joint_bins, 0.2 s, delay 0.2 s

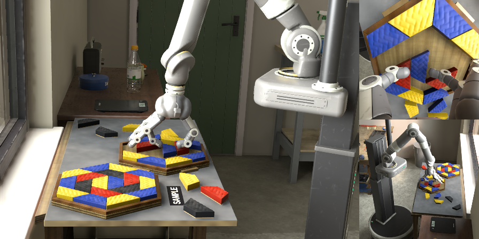R joints -18 36 22 128 -48 23 41, 395 255 885, 5 2 -100, 88 48 5, 42, tips 0 -34 158, 30 122 159, 0 32 160, -30 121 161. Torso joints 836. Base. Camera -270 1809 1465, 36 -89 -28, -92 -39 5

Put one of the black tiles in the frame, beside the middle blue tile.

142 127 138 123 131 139 106 72 128 128 128 128 128 128 128 128 128 128 129 127 128 128 128 128
